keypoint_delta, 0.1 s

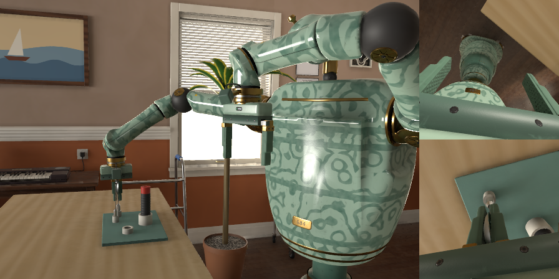R -334 349 1269, 3 100 2, 96 -3 27, 7. L 83 116 784, 0 100 0, -64 0 77, 110. Base. Camera 432, 0 10 99, 100 -2 0

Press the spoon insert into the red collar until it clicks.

R500494501507499501494499497 L500500500 B500500500
